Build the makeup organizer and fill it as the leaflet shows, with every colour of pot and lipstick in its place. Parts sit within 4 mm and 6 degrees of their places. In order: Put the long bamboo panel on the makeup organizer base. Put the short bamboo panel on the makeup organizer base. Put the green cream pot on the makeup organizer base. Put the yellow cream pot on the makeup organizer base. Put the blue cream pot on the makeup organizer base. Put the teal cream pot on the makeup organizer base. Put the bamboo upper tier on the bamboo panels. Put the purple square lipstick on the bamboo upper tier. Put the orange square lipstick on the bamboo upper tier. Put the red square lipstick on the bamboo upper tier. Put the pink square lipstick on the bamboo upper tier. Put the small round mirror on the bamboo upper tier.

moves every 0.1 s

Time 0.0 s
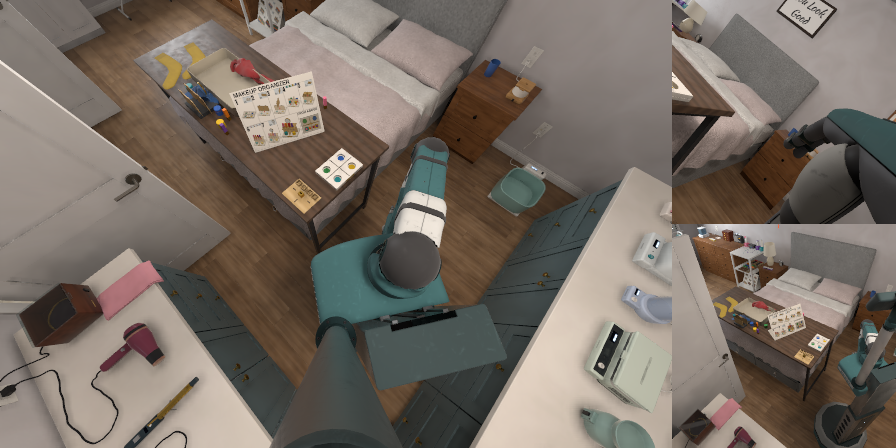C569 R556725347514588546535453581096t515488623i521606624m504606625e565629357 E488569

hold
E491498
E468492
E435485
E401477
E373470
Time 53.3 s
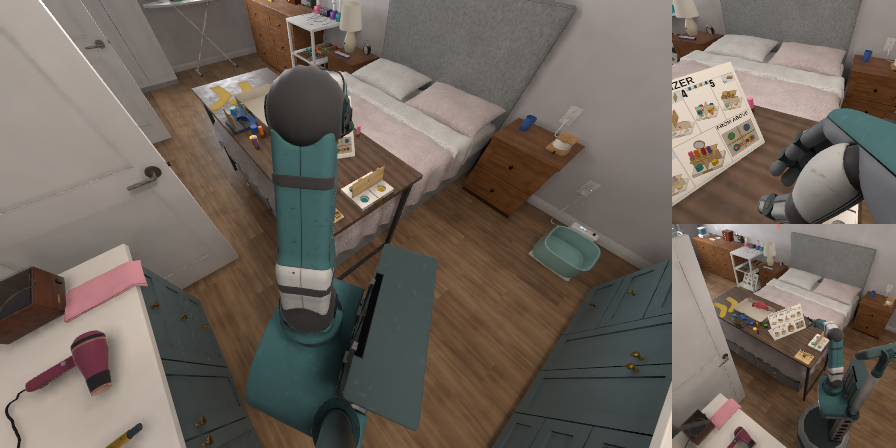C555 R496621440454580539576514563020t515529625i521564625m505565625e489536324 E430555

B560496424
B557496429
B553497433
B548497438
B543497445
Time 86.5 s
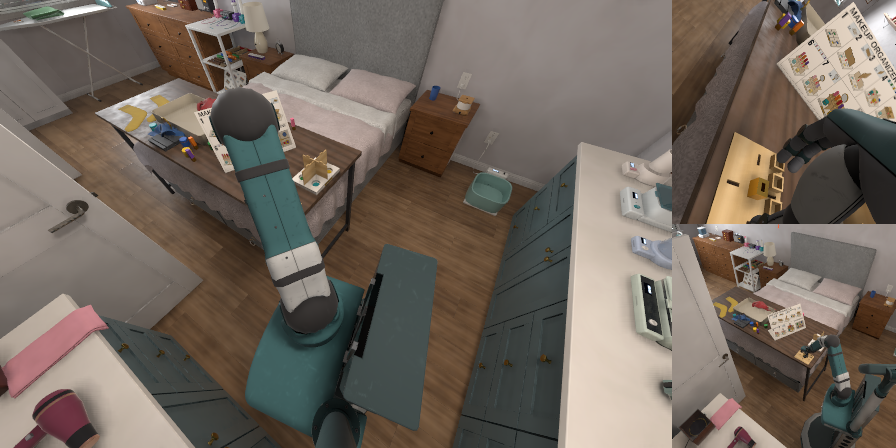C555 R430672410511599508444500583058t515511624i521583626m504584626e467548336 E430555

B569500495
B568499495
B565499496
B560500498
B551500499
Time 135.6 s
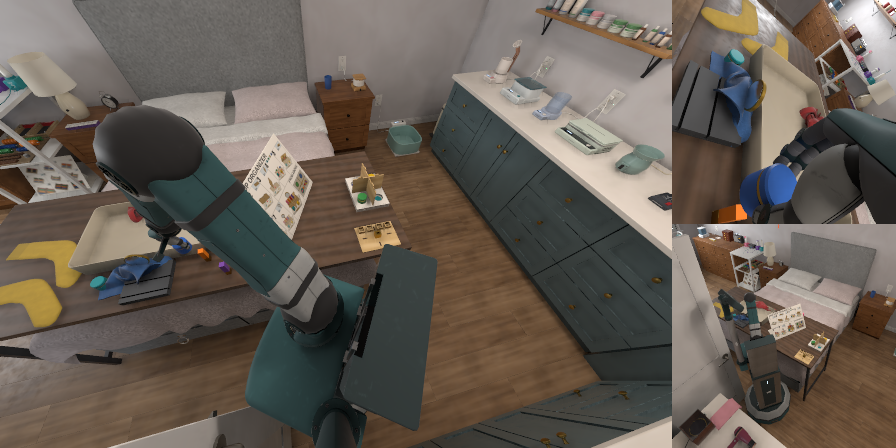C555 R370658346503599512405499532038t515519625i521573626m504573625e451538306 E430555

R547467500499505499500
R548469501499506499500
R550472504500507499500
R551474506500508499500
R552478509499510499500
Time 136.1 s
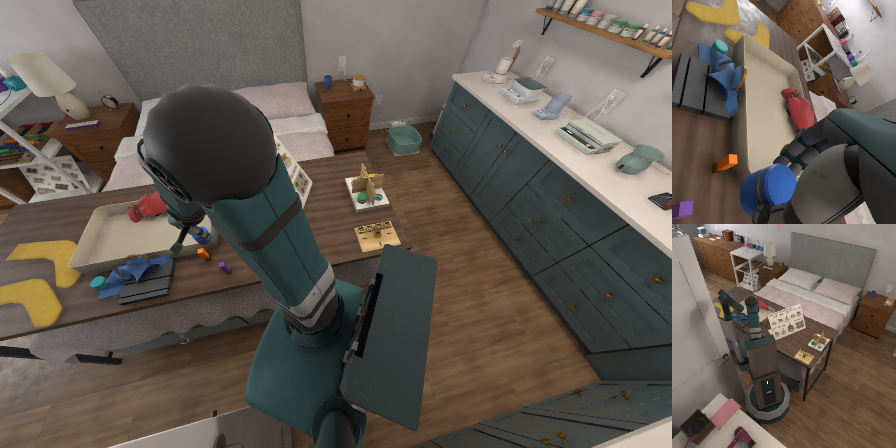C555 R397641346504599511410499543038t515519625i521573626m504573625e476529294 E430555

R553482513499512499500
R554489518500514499500
R554494523500515499500
R553500528500516499500
R551503533500517499500
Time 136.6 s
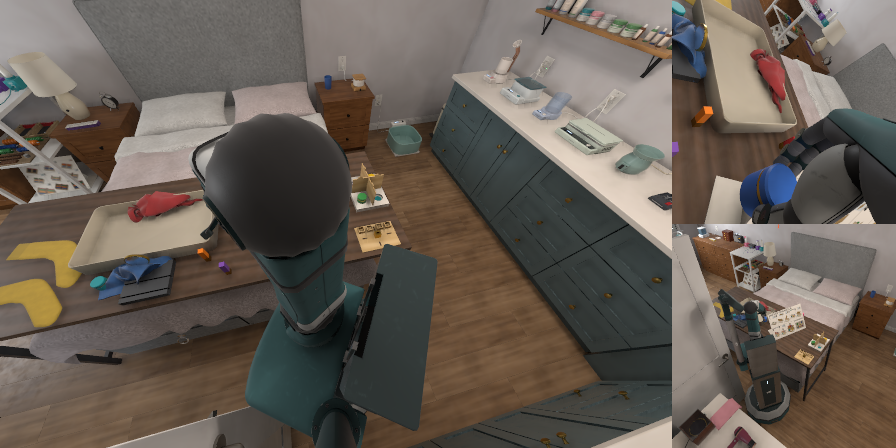C555 R423636354507599509423500564038t515519625i521573626m504573625e490528282 E430555

R549506537500518499500
R547507540500518499500
R547508541501517499500
R546509542501517499500
R545509543501516499500
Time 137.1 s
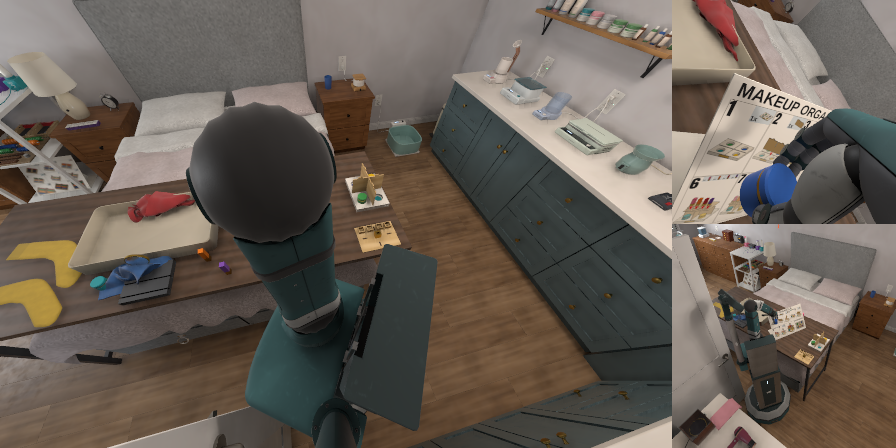C555 R445639373510599506446500584038t515519625i521573626m504573625e486528287 E430555

R545510543500515499500
R544510544501514499500
R543511544501514499500
R543511544501513500500
R542511543501512499500
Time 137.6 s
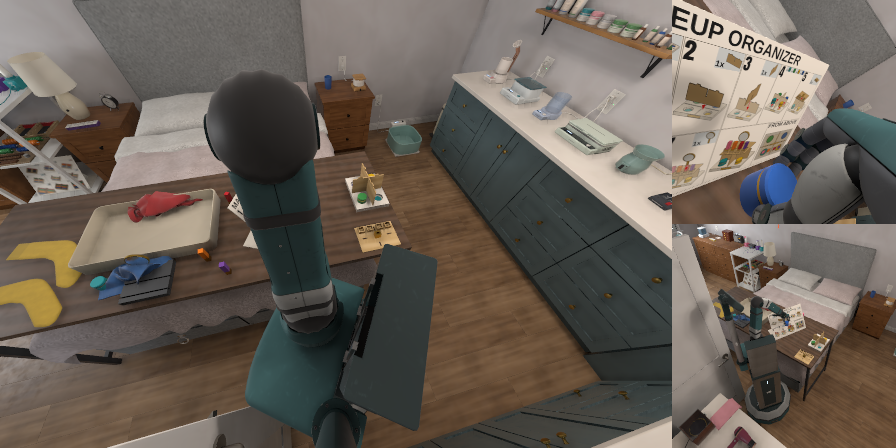C555 R465644394511599503468500595038t515519625i521573626m504573625e483530304 E430555

R542511543501511499500
R542512543500510499500
R541512543500509499500
R541512543501509500500
R541511543501509500500
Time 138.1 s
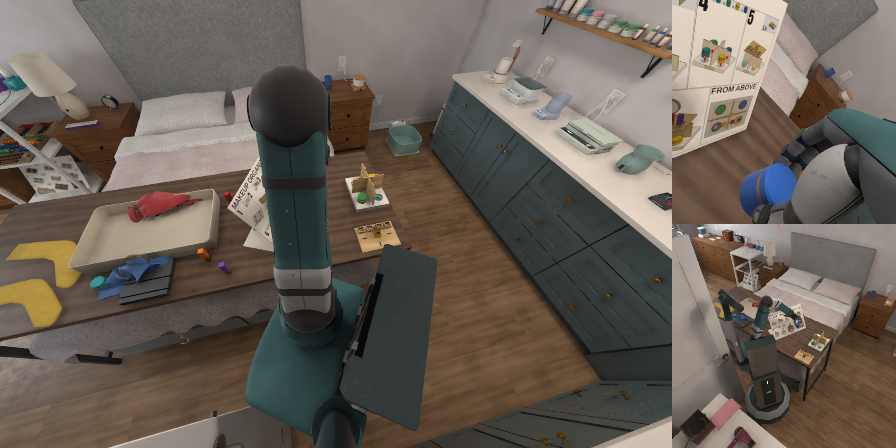C555 R483649413512599501483501599038t515519625i521573626m504573625e486536323 E430555

R540511543501508500500
R540512543501507499500
R540512543501506499500
R540512542501506499500
R540512542501506500500
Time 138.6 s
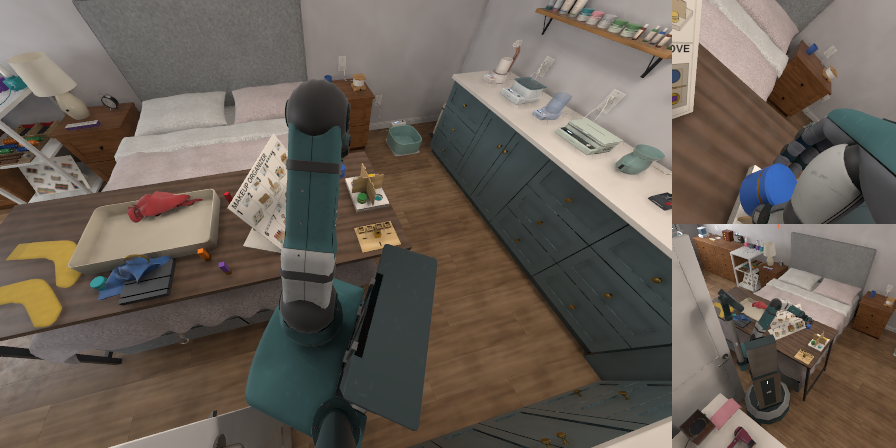C555 R504656437512599500497501600038t515519625i521573626m504573625e493547341 E430555

R539512542501506500500t500509499i500494499m500496499
R538513541501505500500
R533521535501504499500
R526528527501503499500
R515529516
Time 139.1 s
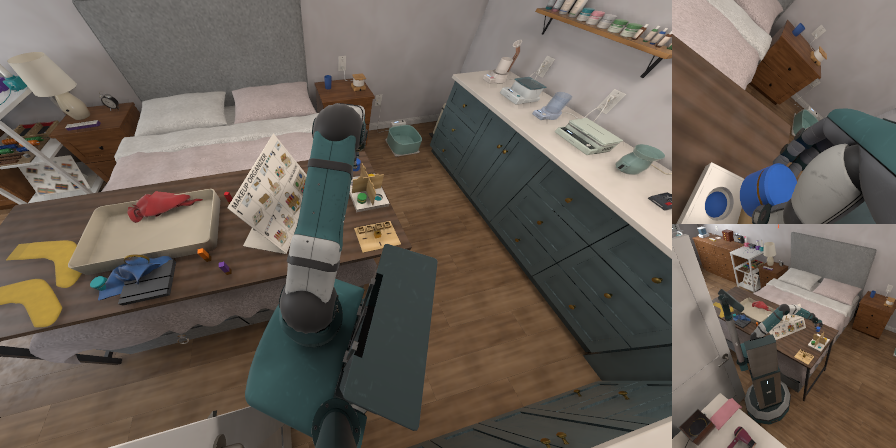C555 R521665455512599499506501600038t515519625i521572626m504572625e501564355 E430555

R506524506501501500500
R501515501
hold
hold
hold
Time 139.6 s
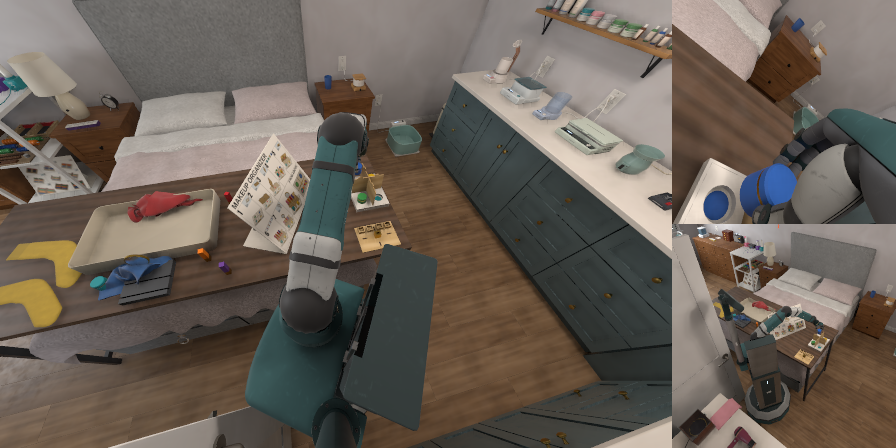C555 R522671457512599499506500600038t515519625i521572626m504572625e502569358 E430555

R500510500
R499520501500499499500
R499526501
R499526501
R499526500
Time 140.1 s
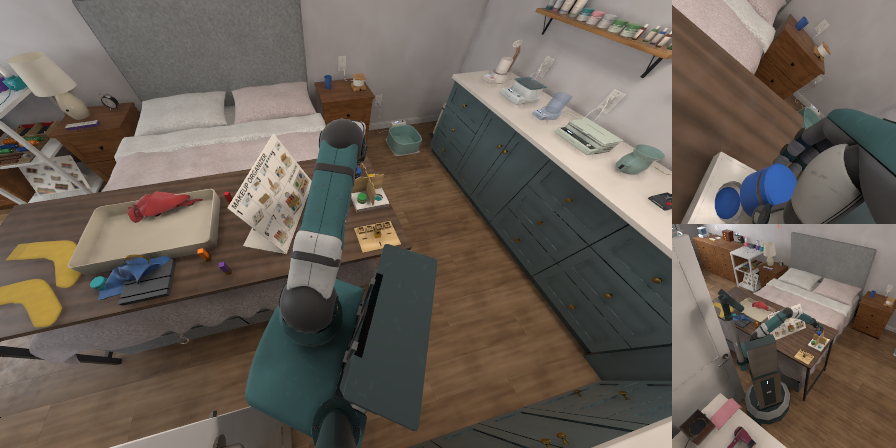C555 R522681458513599499505500600038t515519625i521572626m504572625e502574361 E430555

R499525500
R500520500
R500515500
R500510500500500500500
R500508500
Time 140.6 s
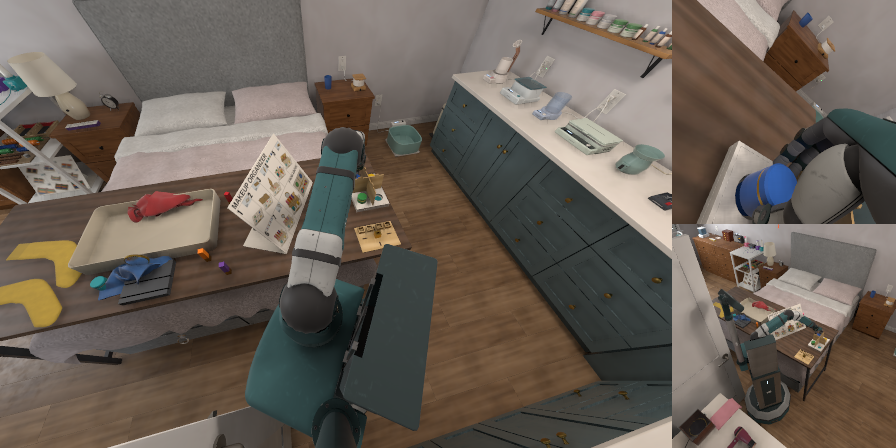C555 R522690458513599499505500600038t515519625i521572626m504572625e503580364 E430555

R500506500
R500506500
R500507500
R500506500
hold
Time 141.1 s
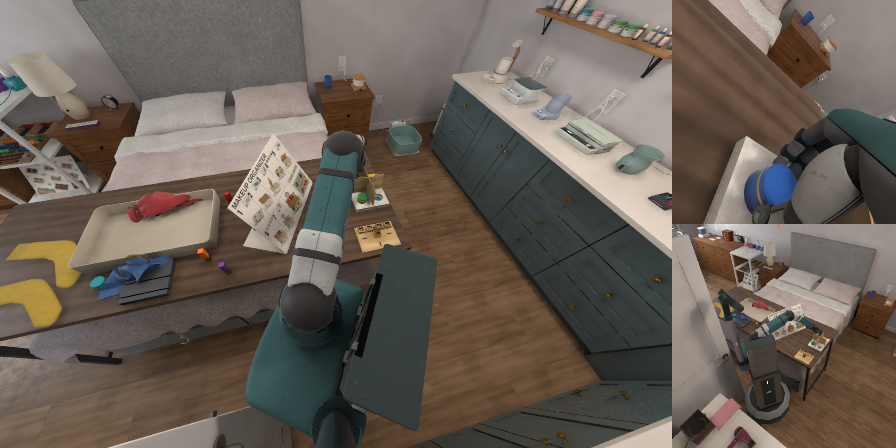C555 R522694458513599499505500600038t515519625i521572626m504572625e503583365 E430555

R500501499
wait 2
Rt500507499i500495499m500498499
Rt500502500i500498500m500499500
Rt500499500i500501500m500501500
Rt500497500i500503500m500503500
Rt500495500i500505500m500505500
Rt500494500i500507500m500507500
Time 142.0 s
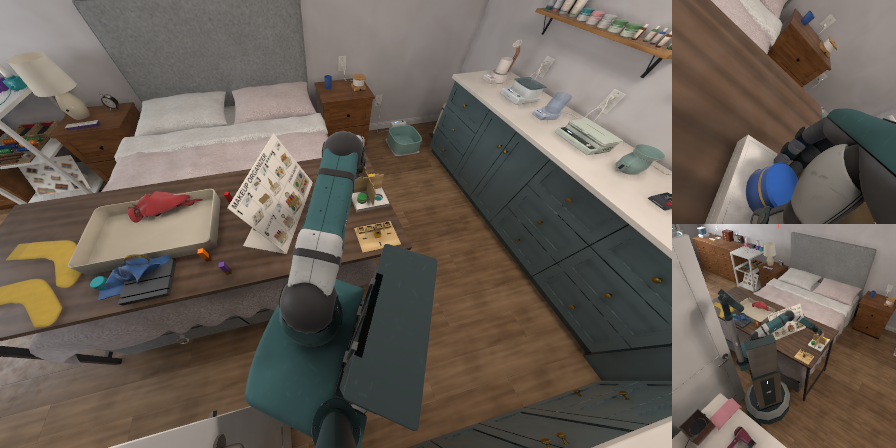C555 R522694458513599499505500600046t515516625i521577626m504577625e503583365 E430555

Rt500497500i500505500m500504500
Ri500502500
hold
Rt500501500
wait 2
R500490500
R500480500
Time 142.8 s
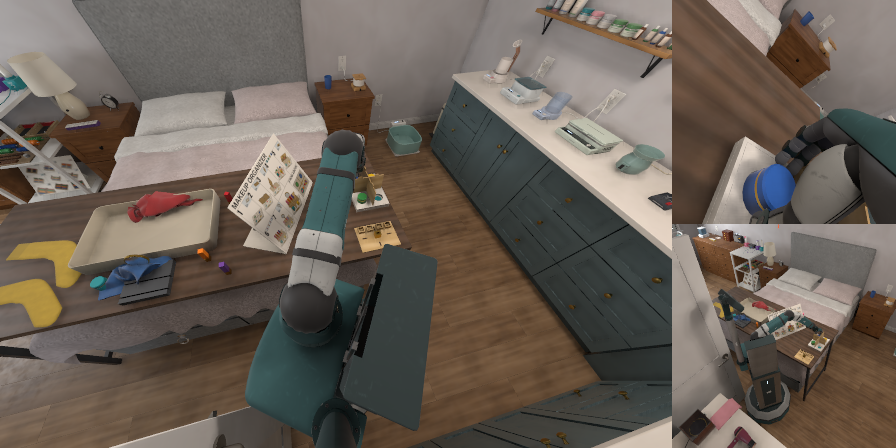C555 R522692458513599499505500600050t515514625i521580626m504580625e503582364 E430555

R500471500
R500467499
R499457499
R496450496499499500500t500496500i500503500m500504500
R487451486499498500500
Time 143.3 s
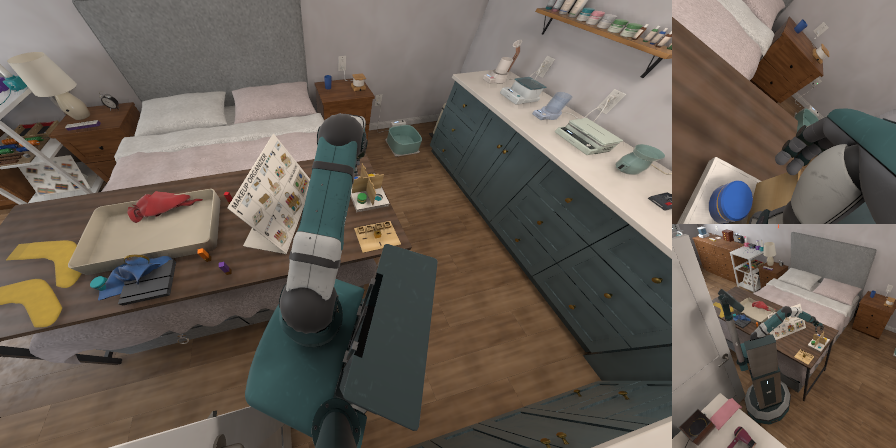C555 R521671456513599499505500600053t515513625i521581626m504581625e501569358 E430555

R478459475498497500500
R471472465498496500500
R466482460498495500500
R463487458498494500500
R463488458497494500500
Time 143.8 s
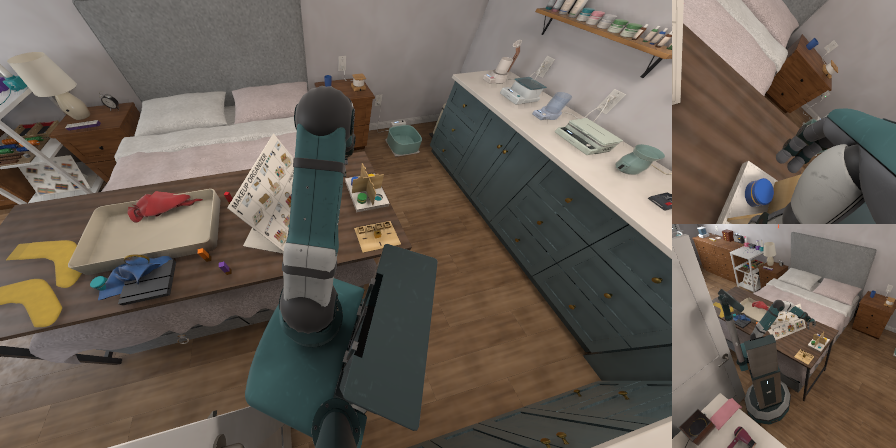C555 R505658438513599498496502600057t515511625i521583626m504583625e494550344 E430555

R462488457497494500500
R462488457498493500500
R462488457498493500500
R462488458497492500500
R461488458497492500500
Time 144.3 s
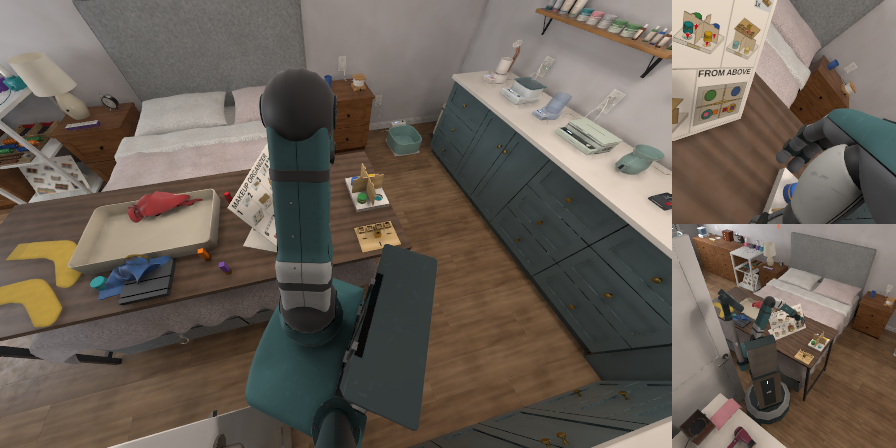C555 R487652416514599497483505598057t515511625i521583626m504583625e487538327 E430555

R461489458497491500500
R461488457498490500500
R461488457498490500500
R460488457498489500500
R460489457497488500500
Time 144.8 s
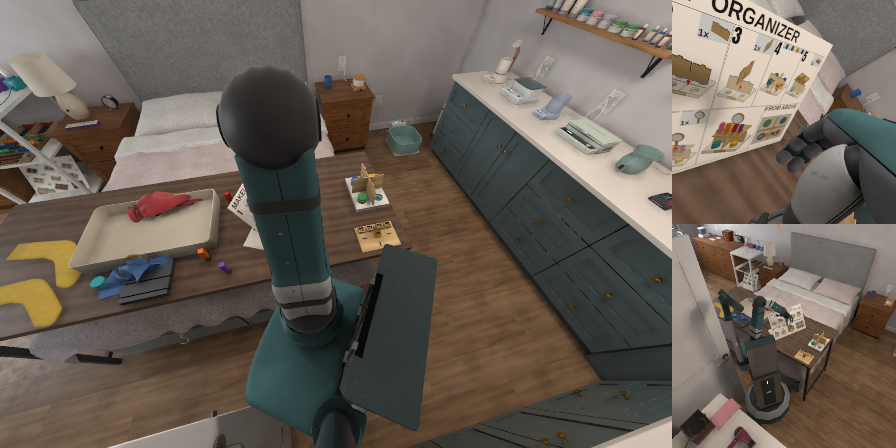C555 R470646396515599497468508594057t515511625i521583626m504583625e483531308 E430555

R459489458497487499500
R458489458498486499500
R457490458498485499500
R456490458498484499500
R455491458499482499500
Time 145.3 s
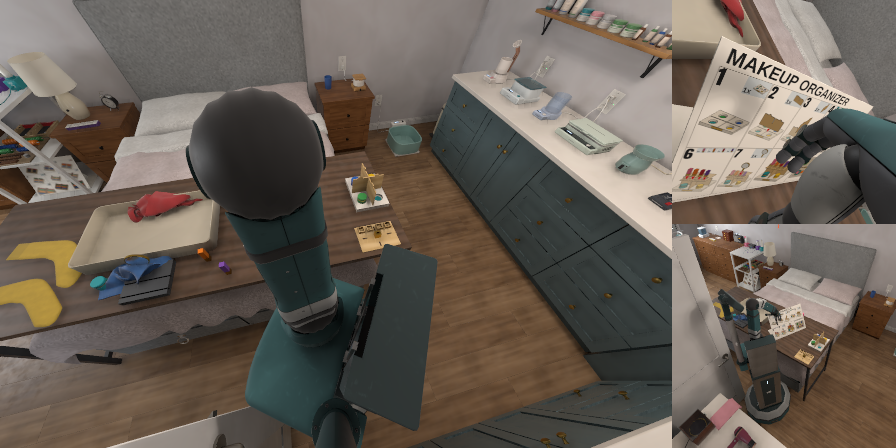C555 R449640373518598499442511581057t515511625i521583626m504583625e484528291 E430555

R454492459499481499500
R454494460499481499500
R454495463500480499500
R454497465500480499500
R454499466500480499500
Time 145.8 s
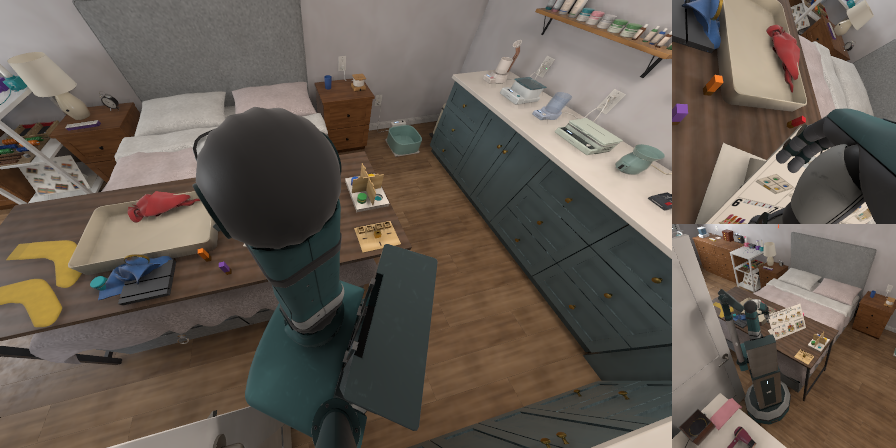C555 R428637355520598507418513556057t515511625i521583626m504583625e488528285 E430555

R453501468501480500500
R453503470502480500500
R453505471503481500500
R452506471503481501500
R452508471504481501500
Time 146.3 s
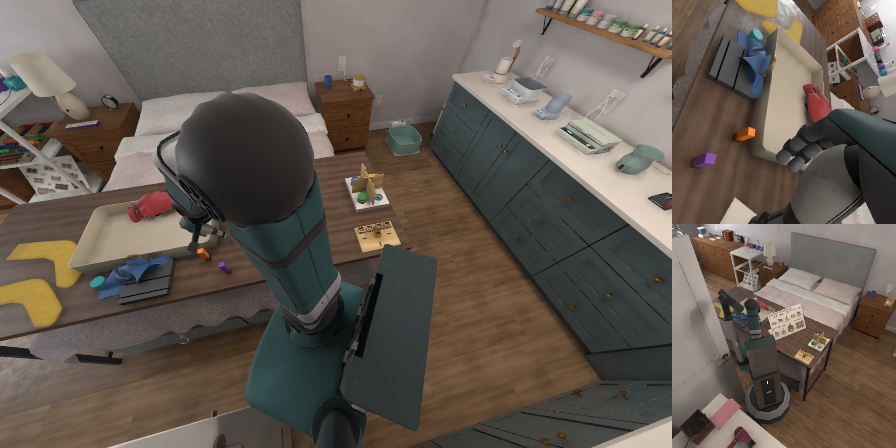C555 R405639342517597518404512526057t515511625i521583626m504583625e482528289 E430555

R452510471504481501500
R451511471505481502500
R450512470506481503500
R450514470506481503500
R449515470506482504500
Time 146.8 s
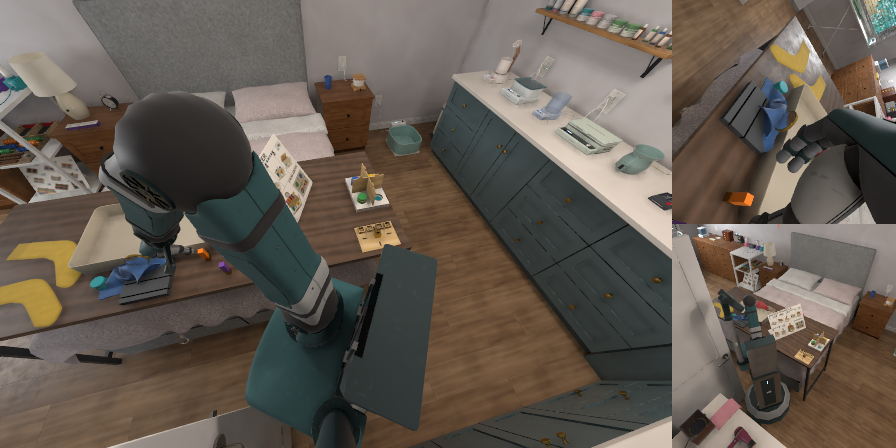C555 R381645329506595532401509494057t515511625i521583626m504583625e468530295 E430555

R449517470507482505500
R450517470507483505500
R450518471507484505500
R449518473507485505500
R448519475507486506500
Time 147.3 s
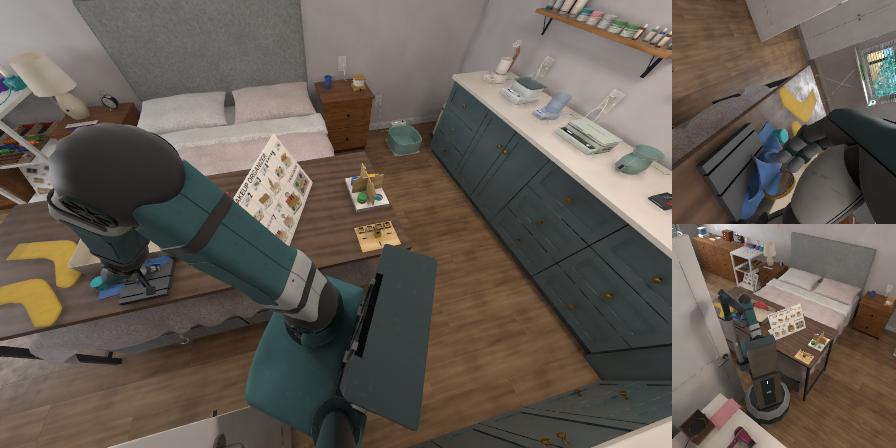C555 R355653317488590543406504466057t515510625i521583626m504583625e448537295 E430555

R448519478507487506500
R448519481506489505500
R446518485506490505500
R445518489505492505500
R445519493505494504500
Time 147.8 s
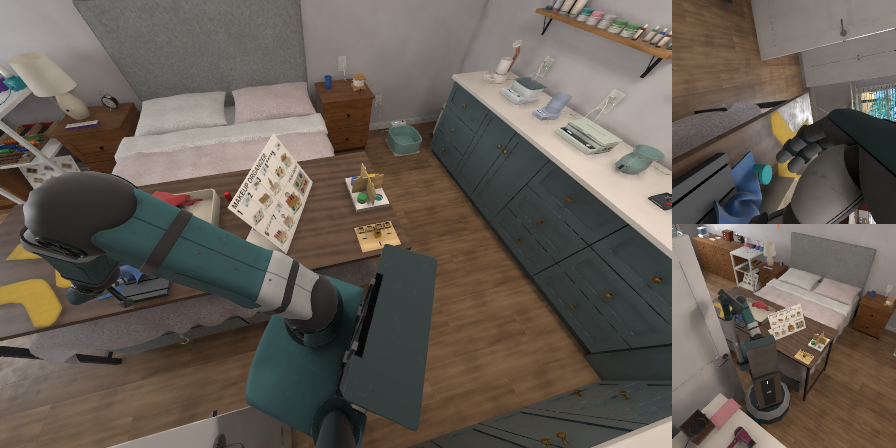C555 R331661311475584548412501452057t515510625i521583626m504583625e428551294 E430555

R445518499504495504500
R445518504503497503500
R446518509502498503500
R447518512502499503500
R448520516502500503500
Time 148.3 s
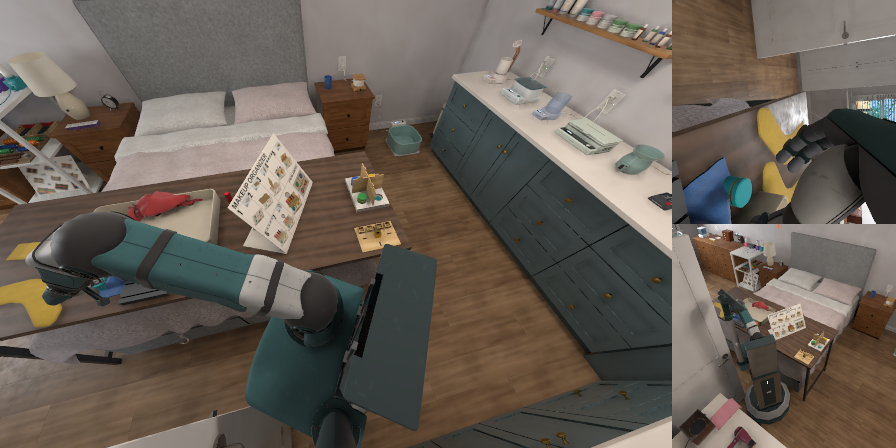C555 R300671314469580551415500448057t515510625i521583626m504583625e412572296 E430555

R450522520502501502500
R457524525
R466524527501502501500
R480517519
hold
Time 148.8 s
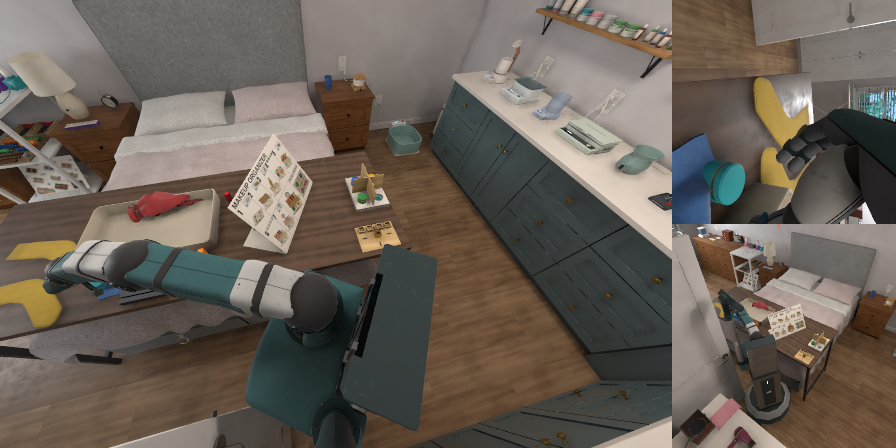C555 R284681325470579553413501450057t515510625i521583626m504583625e403600301 E430555

R499501501
R500500500500500501500
R499502501
R497508503
R496514505
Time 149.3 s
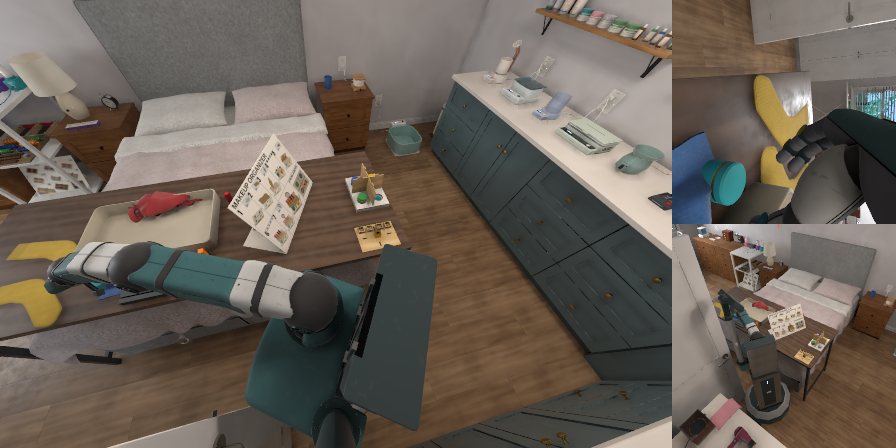C555 R283682326470579554413500450057t515510625i521583626m504583625e402603301 E430555

R497512504
R499505502
R500500500500500501500
R501500500
hold
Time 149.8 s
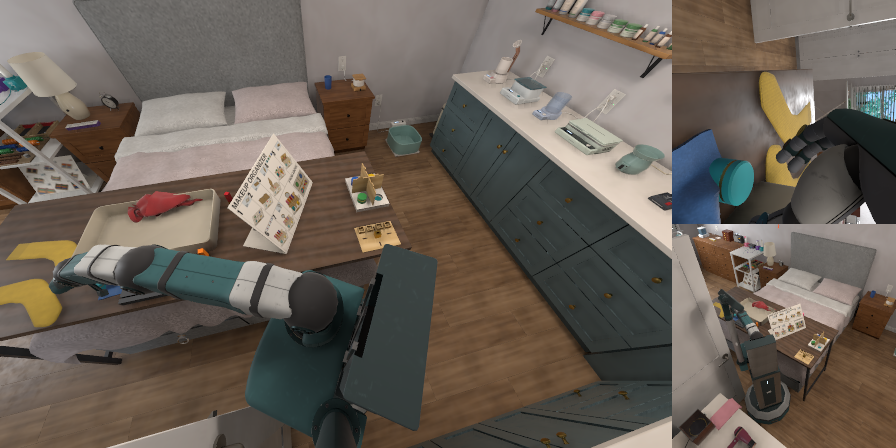C555 R282685326469579554413500451057t515510625i521583626m504583625e402607301 E430555

hold
R500507500
R500516500
R500523500
R500523500
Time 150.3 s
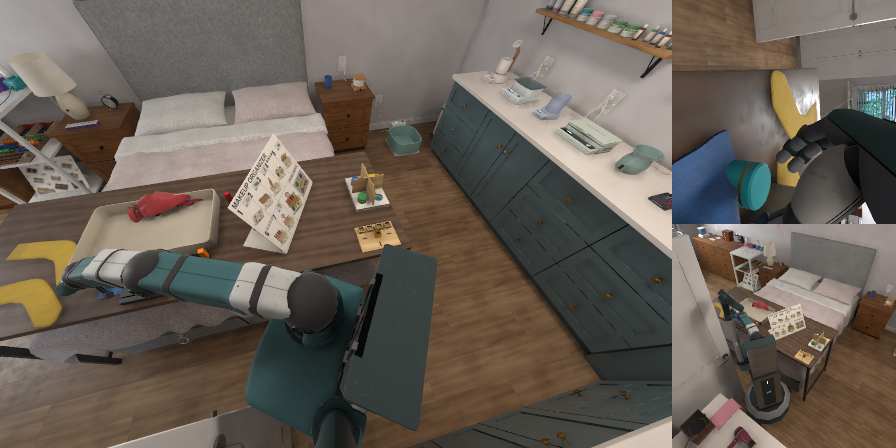C555 R282692326470579554413500451057t515510625i521583626m504583625e402612301 E430555

R500520500
R500516500
R500510500
hold
hold
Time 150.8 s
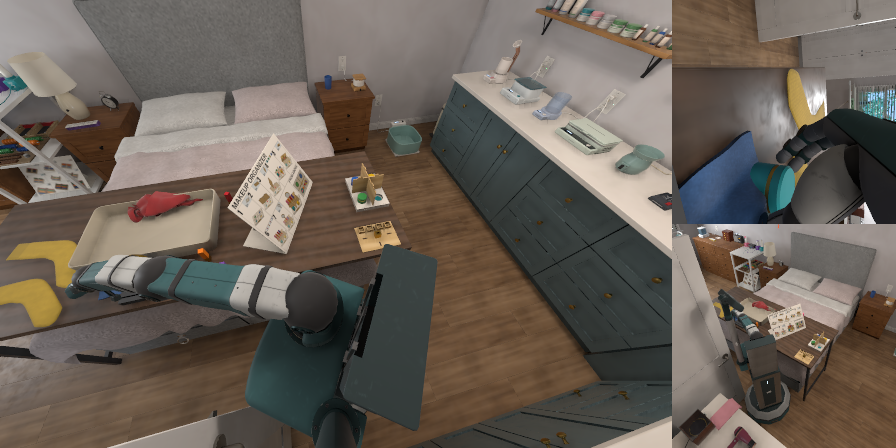C555 R282697326469579554413500451057t515510625i521583626m504583625e402619301 E430555

Rt500505500i500496500m500495500
hold
Ri500496500m500495500
Rt500504500i500494500m500495500
Rt500504500i500494500m500495500
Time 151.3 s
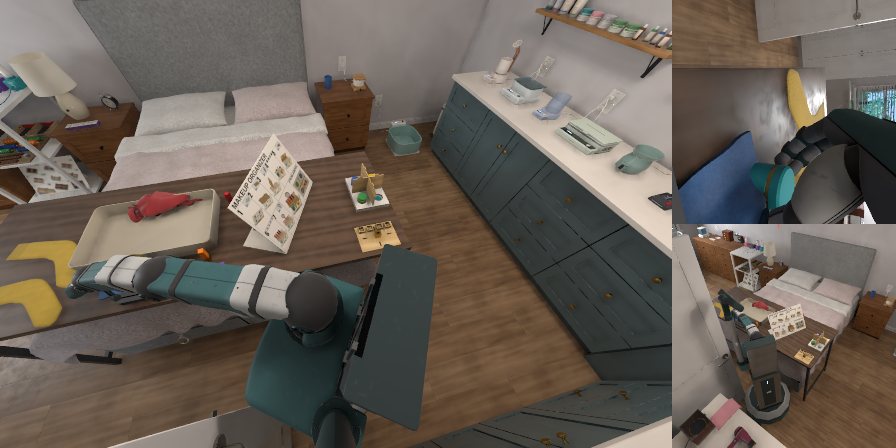C555 R282697326469579554413500451045t515516625i521576626m504577625e402619301 E430555

Rt500504500i500494500m500495500
Rt500505500i500493500m500495500
Rt500500499i500498500m500495500
Rt500502499i500497499m500499499
Rt501507499i500496499
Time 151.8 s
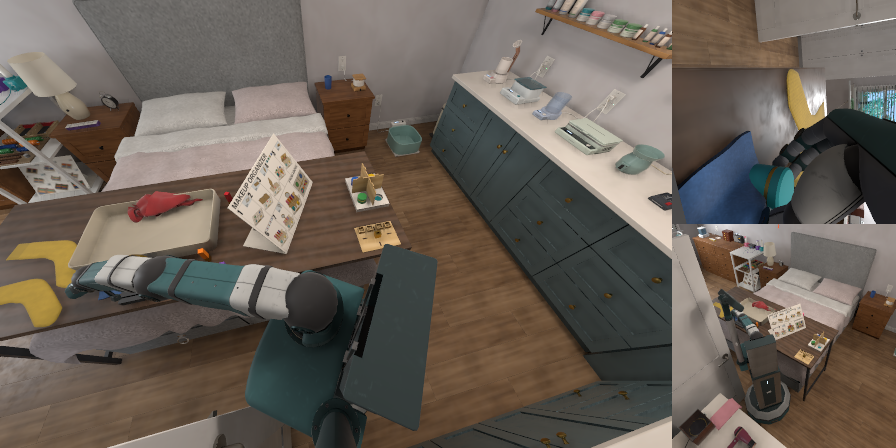C555 R282697326469579554413500451040t515517624i521572626m504572625e402619301 E430555

Rt501512498i500494498m500499499
Ri499493499
Rm500497500
hold
Rt500509499
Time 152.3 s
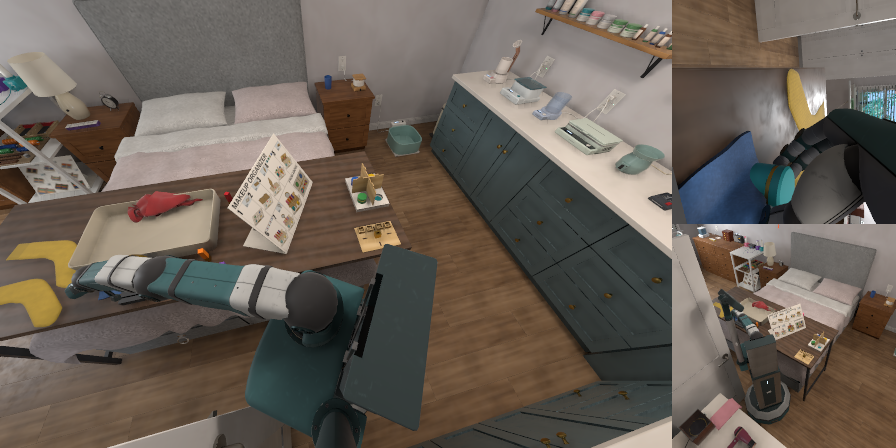C555 R282697326469579554413500451038t515519624i521572626m504573625e402619301 E430555

hold
hold
R500491500
R501481499
R502473497
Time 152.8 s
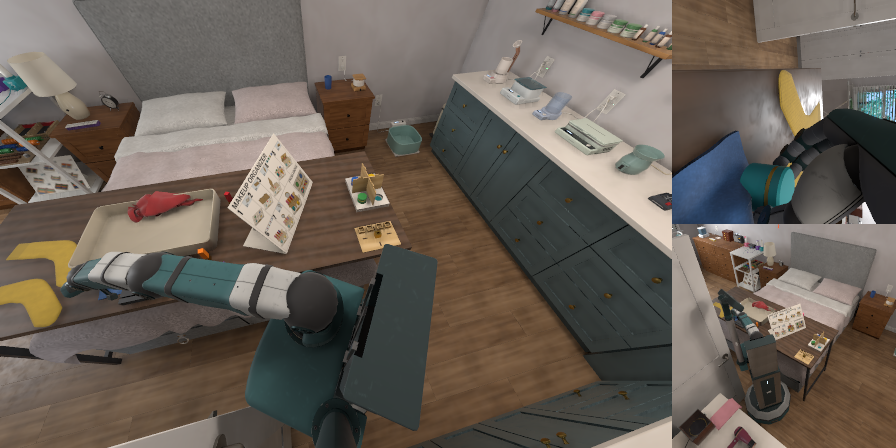C555 R282694326469578554413500451039t515518624i521572626m504572625e402615301 E430555

R504470492500499499500
R509468481500497499500
R517467470500496500500
R528468468500496500500
R537471474
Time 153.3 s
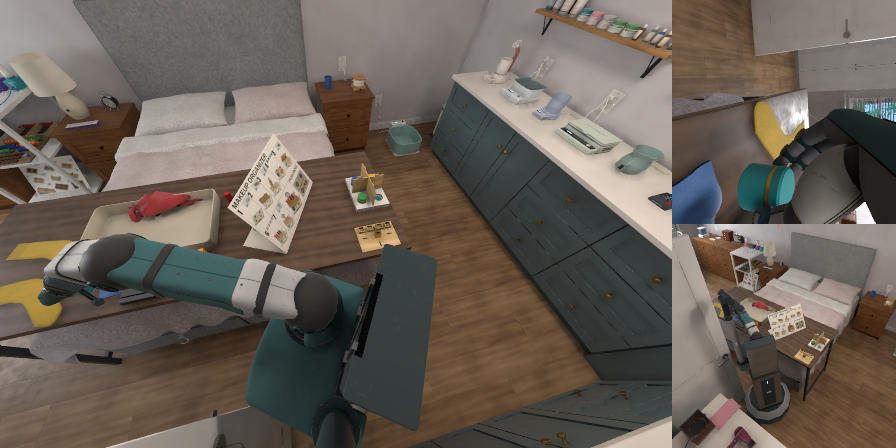C555 R291676314466578552416500446038t515518624i521572626m504572625e405589297 E430555

R545478485499499499500
R550483494
R553486500500501499500
R554488505500502499500
R554490510500503499500
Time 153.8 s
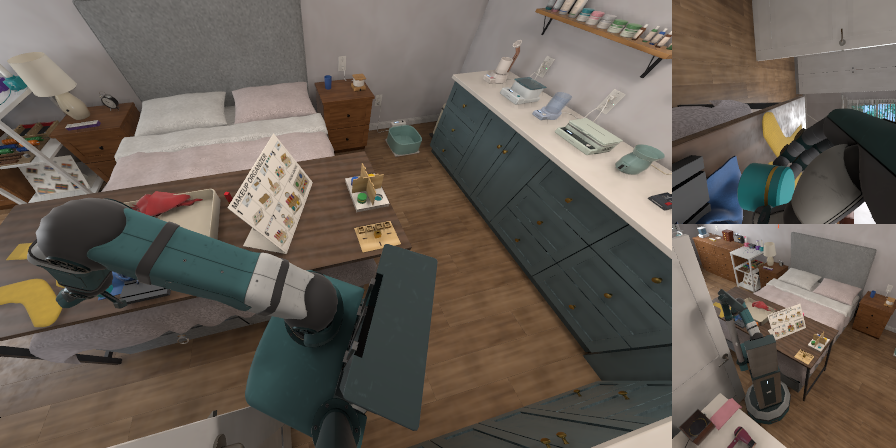C555 R317668312466578552415499447038t515518624i521572626m504572625e417563295 E430555

R553492515500504499500
R551494520500505499500
R550495524500506499500
R549496528500507499500
R548497530500508499500
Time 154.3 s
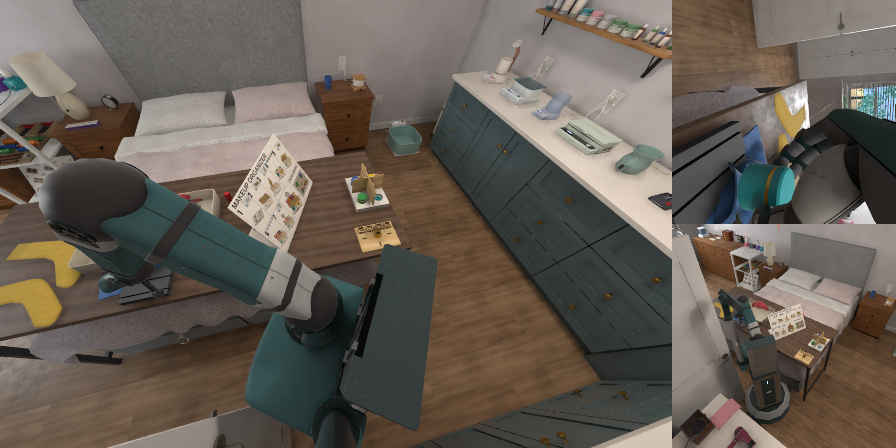C555 R341665321471579555411499454038t515518624i521572626m504572625e430550298 E430555

R547498531500509499500
R546499533500509500500
R545499535500510500500
R545499536500510499500
R544499536500511499500
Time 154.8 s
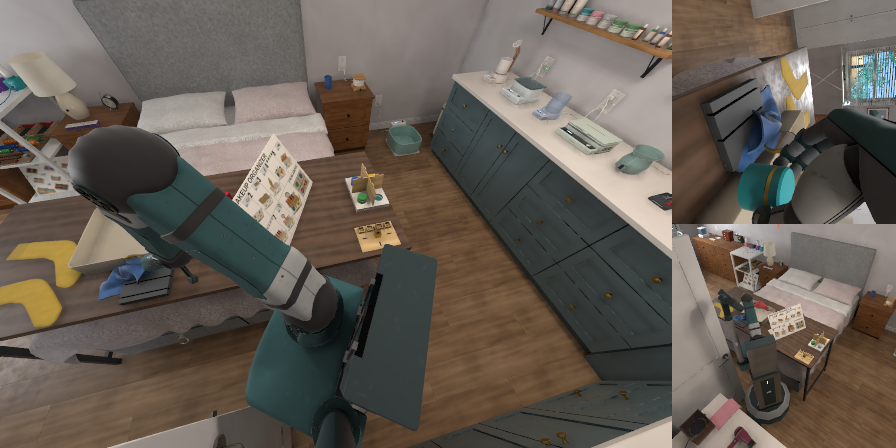C555 R367664338481579558405499470038t515518624i521572626m504572625e440543304 E430555

R543500536500511500500
R542500536500511500500
R539500534500511499500
R531500528500509499500
R521500520501506500500
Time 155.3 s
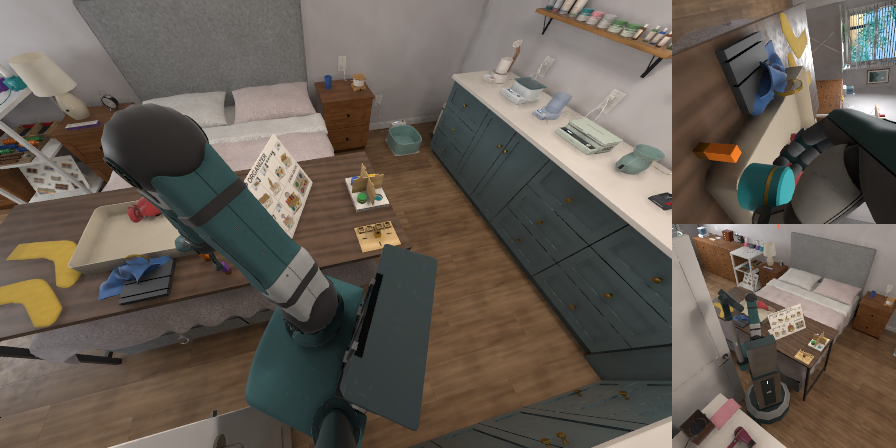C555 R385664353492579560401499487038t515518624i521572626m504572625e448540309 E430555

R511500511501503500500
R505500505
hold
hold
R500500501
hold
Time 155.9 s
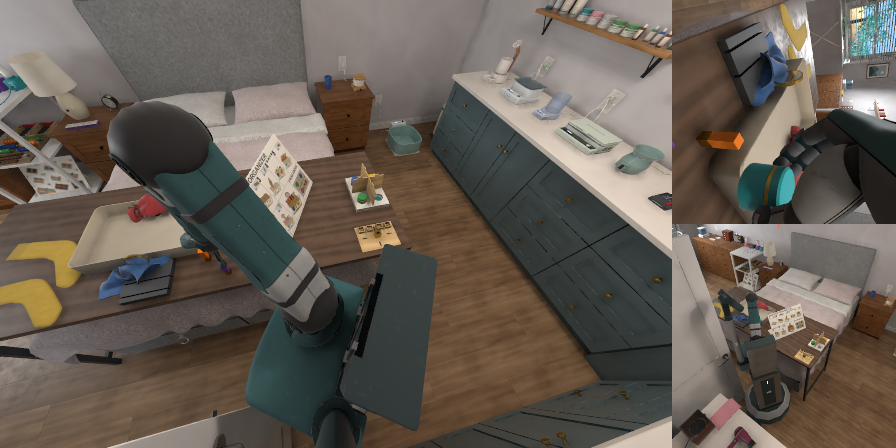C555 R387664355493579561401499489038t515518624i521572626m504572625e449540310 E430555

B498500504
B491500514
B482500529
B472499541
R501498499 B464499551
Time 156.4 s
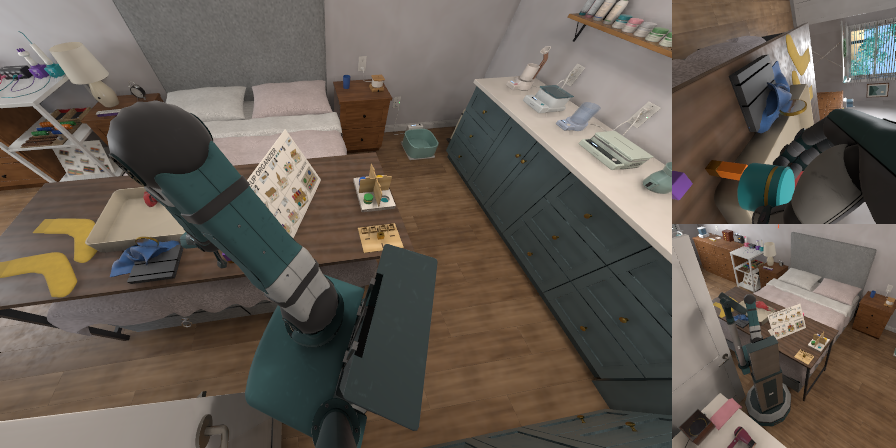C555 R387664355493579561401500489038t515518624i521572626m504572625e448540312 E430555

R500499499 B458498560
B456498567
B455498570
R500500500 B456498568
B459498564
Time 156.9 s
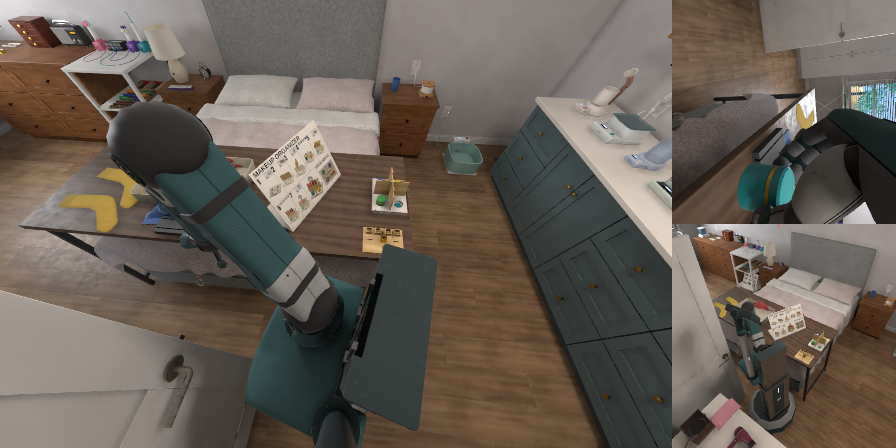C555 R387664355492579561401499488038t515518624i521572626m504572625e448540312 E430555

B465499555
B473500542
R499501501 B482500528
B492500515
R499501501 B493500508
